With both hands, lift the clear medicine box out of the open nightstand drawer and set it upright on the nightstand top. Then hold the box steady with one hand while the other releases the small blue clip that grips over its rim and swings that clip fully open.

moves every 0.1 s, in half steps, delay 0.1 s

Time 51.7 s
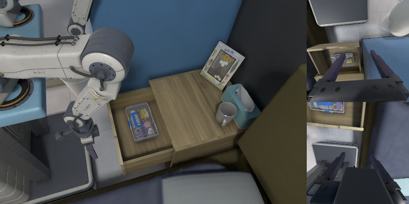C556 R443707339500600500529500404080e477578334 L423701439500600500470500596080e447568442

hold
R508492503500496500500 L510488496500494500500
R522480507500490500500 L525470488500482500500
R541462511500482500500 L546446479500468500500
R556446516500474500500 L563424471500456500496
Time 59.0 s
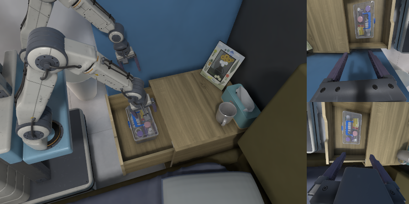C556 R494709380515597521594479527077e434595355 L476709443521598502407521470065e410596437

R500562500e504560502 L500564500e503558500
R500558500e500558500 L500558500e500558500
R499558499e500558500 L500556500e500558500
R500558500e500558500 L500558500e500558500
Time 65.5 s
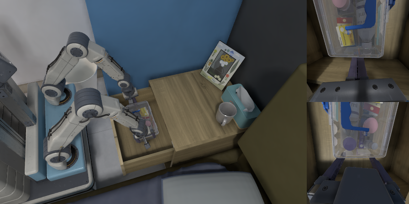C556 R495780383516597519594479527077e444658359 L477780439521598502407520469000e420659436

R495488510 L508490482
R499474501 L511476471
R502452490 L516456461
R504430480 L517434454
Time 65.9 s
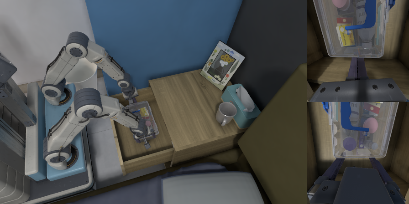C556 R495779382516597519594479527077e444658359 L477779438521598502407520469000e419658436

R505408476 L517412454
R504388477 L517390460500502497500
R504374477 L516374464
R504364480 L514364468
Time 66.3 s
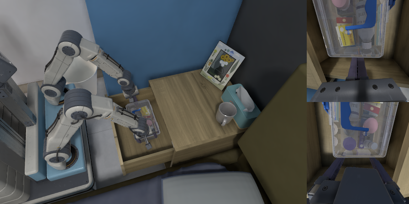C556 R497767377516597519594479527077e437653354 L479767434521598503407521470000e413654433

R508362482504500502500 L518360470499500496500
R519362485 L527360473500500494500
R541376492 L550376478
R572400501 L580400486500500494500
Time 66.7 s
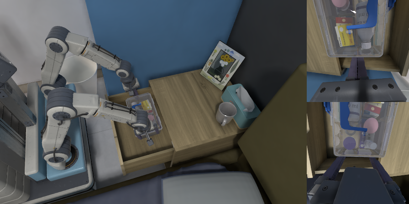C556 R498749374516597520594479526077e426648350 L481749430522597503407522470000e403649432

R601432512 L608430496
R621460522 L629460504
R629482528 L638480508499500496500
R633492532 L641494508500500494500
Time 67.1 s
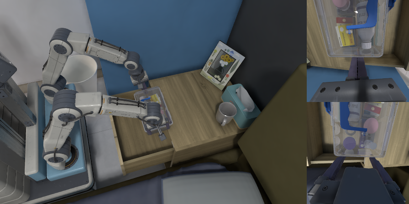C556 R513734373515597520594480526077e433651351 L496733430524597504408524470000e410652432

R626500533 L636500508
R613504534 L624506505500500494500
R594510533 L605510498
R572514531 L584514493
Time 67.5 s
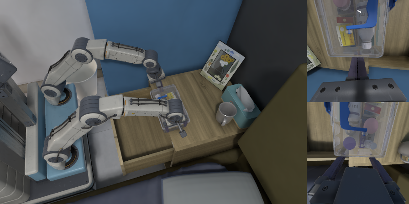C556 R533733376515597520594480526077e451662353 L517733433525597504408526470000e427665432

R551518532 L563518488
R534524531 L547526483499502496500
R520530531 L533530480
R507532529 L522534477
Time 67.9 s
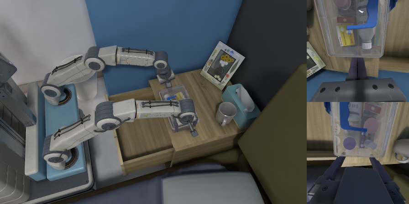C556 R544736378516597519595480526077e461673355 L527736435526596505408526470000e437676433

R500530527 L514528474
R495524527 L508520473
hold
hold
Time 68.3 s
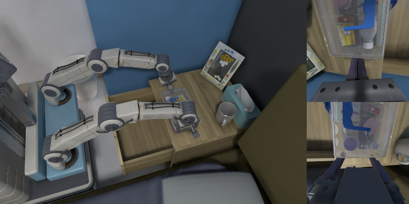C556 R545741378516597518594479526077e463675355 L529740435527596506408527470000e439679433

hold
R495498513 L502500487
R497496497510500502497 L500494500
R489490483511504500500 L500484506497502494500
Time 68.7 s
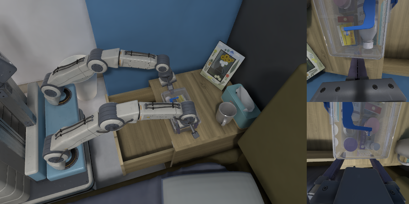C556 R545741378516597518594479526077e463675356 L530741435527596505409528470000e439678433

R476484468510512499500 L498470510500500489500
R455476446513522496500 L498448513504500480500
R438468432516532496493 L498432513505500473500
R422462425520542495500 L498418507503500468500
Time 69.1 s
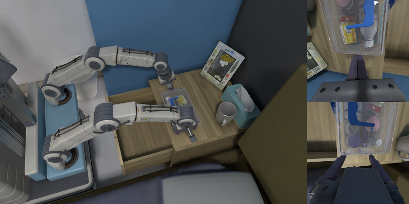C556 R542739374518596523595477520074e459669352 L530737436532595505410532471000e436674433

R412458429523552492496 L503412500500500465500
R412458458527564494500 L510420488494500467500
R418462494530576497497 L517434474488500473500
R432470536533582500500 L526456460481500479500
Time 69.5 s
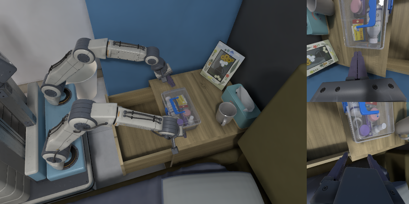C556 R530733364528592528596473492063e441655346 L530724436548587505417548471000e426664434

R446478566532584503497 L530476447475500488500
R461484588532580503500 L535492443472500493500
R472488597530576503500 L533504442472502499500
R481490597527570502500 L532510446473502500500
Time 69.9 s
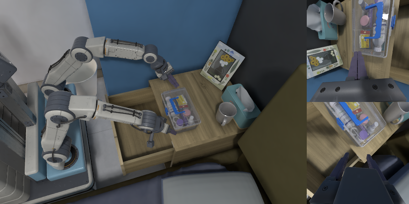C556 R521729370540587529584477452057e426647348 L534719430556583497421552466000e425663433

R485492593525564504497 L530510450474502502500
R487494586524558502500 L526512454476502500500
R488496582521552502500 L524512458477502502500
R489498573520548501500 L523512463480502502500
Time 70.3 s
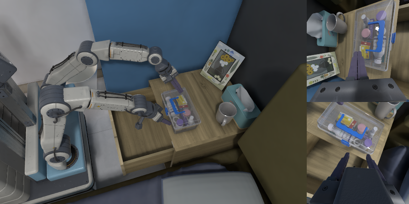C556 R518728386550584523557489419054e421646352 L539720421555582483421545459000e431668433

R492498565518542502500 L521514467483500502500
R495502554515534502500 L515518472486500499500
R500506544513528502497 L512522478489500500500
R506512530508518500497 L509528486
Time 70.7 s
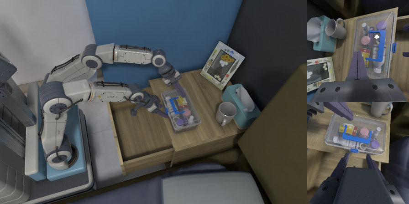C556 R516727397554582519536497407054e421646356 L542723415554580475420540455000e434673433

R509516519 L505530493
L502524496
hold
hold
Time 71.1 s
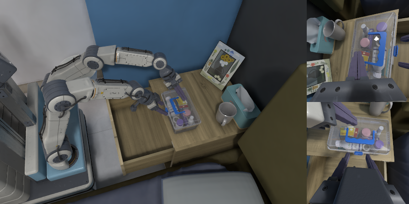C556 R517729401555582517529501404051e423647359 L544726414555579473420539454000e435674433

hold
hold
hold
hold
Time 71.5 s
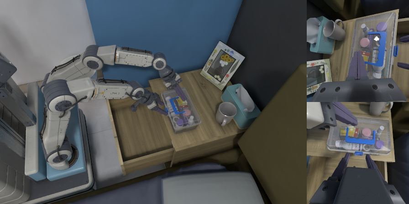C556 R517730401555582517529501404051e423648359 L544726414555579473421539454000e435673433

R504502499
R506506497499500501500
R510508496
R511510498
R510512499
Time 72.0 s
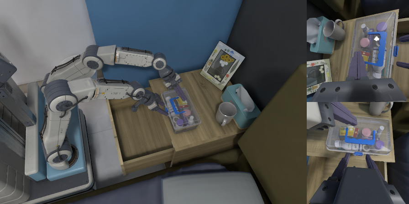C556 R518731401555582517529501404051e424648359 L544726414555579473421539454000e435673433

R508512500
R507512502
R507510502
R507508502
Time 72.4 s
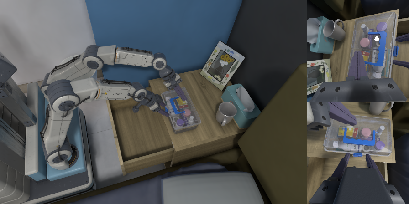C556 R520732401555582517529500404051e426649360 L544726414555579473421539454000e435673433

R507508502
R500500500 L500500500500500500500
hold
hold
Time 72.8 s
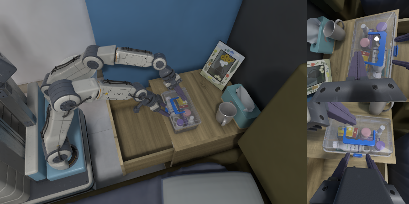C556 R520733401555582517529500404051e426649360 L544726414555579473421540454000e435673433

hold
hold
hold
L500512500
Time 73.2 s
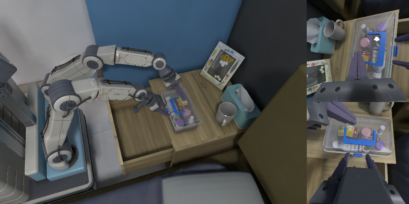C556 R520733401555582517529500404051e426649360 L544726414555579473421540454000e435673433

R500500500500500500477 L500520500
L500522500
hold
hold
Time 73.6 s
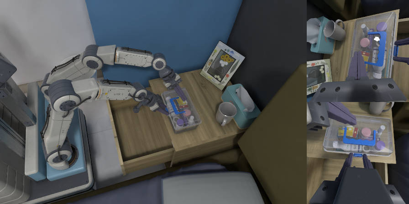C556 R520733401555582517529500404031e426649360 L544726414556578472421540454000e435673433

R500500500500500500495
R493504498
R486508497
R479516495
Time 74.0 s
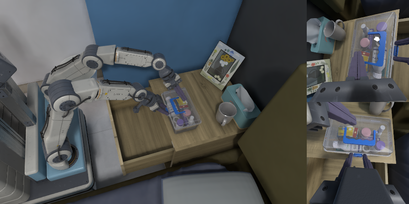C556 R520733401555582517529500404031e426649360 L544726414556578472421540454000e435673433

R473524492
R475534493
R482540495
R490544498
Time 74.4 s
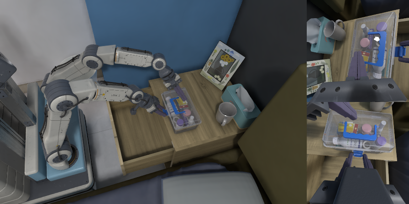C556 R516736400555581517529500404032e424648359 L544726414556578472421540454000e435673433

R500544500
R508542503
R514538503499500501500
R515530505
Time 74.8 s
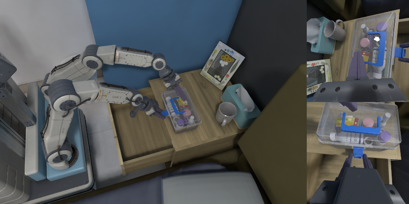C556 R516741400555582517529500404032e426649360 L544726414556578472421540454000e435673433

R513524505
R508518503
hold
hold
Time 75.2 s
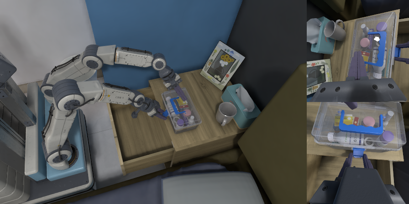C556 R518744400555582517529500404032e429650362 L544726414556578472421540453000e435673433

hold
R500502500500500500500
hold
L497518500
hold
R500500500
hold
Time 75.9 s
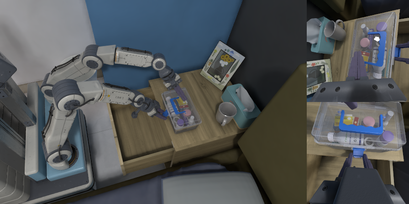C556 R518744400555582517529500404031e429650362 L544726414556578472421541453000e435673433

hold
hold
R500500500500500500525
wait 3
R500500500500500500503
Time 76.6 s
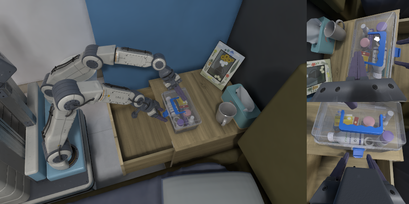C556 R518744400555582516529500404056e429650362 L544726414557578472421541453000e435673433

R493498498 L497508500
R482494495500500503505 L497490500
R469484490 L496468501
R458468484498500504506 L493444501
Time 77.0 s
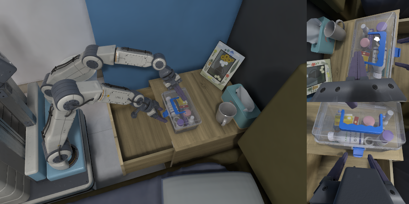C556 R517743400555582516529500404064e428650361 L544726414556578472421540453000e435673433

R453452478497500506500 L489424502
R451434474497500508506 L479414503500500500532
R450422470497500514500 L472408505
R450410464497500517504 L464402506500500500540
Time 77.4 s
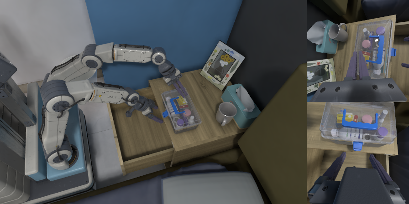C556 R510737397553583516529500404076e420646357 L542716414555579472421540454021e434672433

R455412466495500518500 L464406506500500500540
R462422470495500515500 L467420506500500500519
R473444479497500511500 L477444505
L486468502
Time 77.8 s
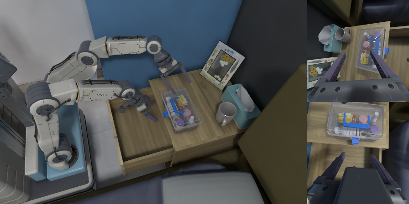C556 R504725392547587514528500404080e411644352 L537703415555579473421540454079e430667433

hold
hold
hold
hold
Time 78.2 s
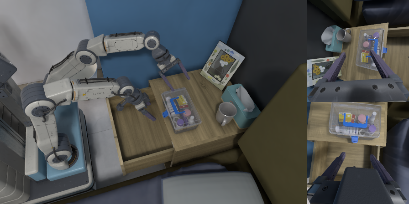C556 R501719390543589513528500404080e409643351 L535698415555579473421540454079e429666433

R500500500
hold
hold
hold
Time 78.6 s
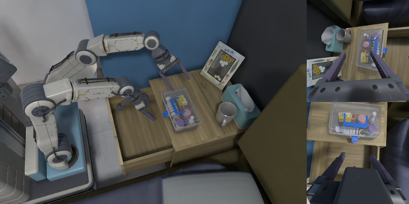C556 R501719390543589513528500404080e409643351 L535698415555579473421540454079e429666433

hold
hold
hold
hold
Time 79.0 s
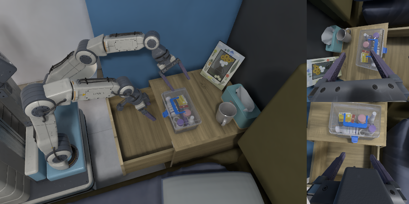C556 R501719390543589513528500404080e409643351 L535698415555579473421540454079e429666433

done
